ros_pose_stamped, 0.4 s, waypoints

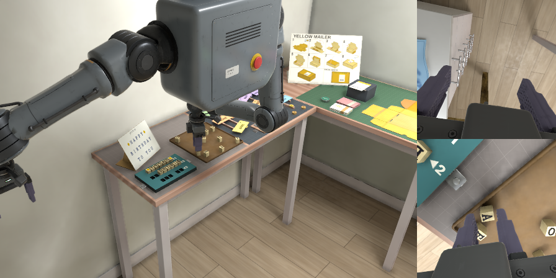R 335 -232 53, 1 0 -100, 86 -52 0, 29. L 337 526 185, 0 0 -100, 0 -100 0, 94. Base. Camera -710 743 977, 60 -60 -53, -71 -71 0
right_pose: {position: {x: 0.3354, y: -0.2322, z: 0.0531}, orientation: {x: 0.871, y: 0.491, z: 0.003, w: 0.001}}
right_gripper: {position: 0.0291}
left_pose: {position: {x: 0.3375, y: 0.5259, z: 0.1852}, orientation: {x: -1.000, y: 0.000, z: 0.000, w: 0.000}}
left_gripper: {position: 0.0940}
base: {forward: 0.0000, left: 0.0000, turn_left: 0.000}

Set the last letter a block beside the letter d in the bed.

right_pose: {position: {x: 0.3354, y: -0.2322, z: 0.0311}, orientation: {x: 0.870, y: 0.494, z: 0.002, w: 0.001}}
right_gripper: {position: 0.0001}
left_pose: {position: {x: 0.3375, y: 0.5253, z: 0.1858}, orientation: {x: -1.000, y: 0.000, z: 0.000, w: 0.000}}
base: {forward: -0.0006, left: 0.0000, turn_left: 0.000}
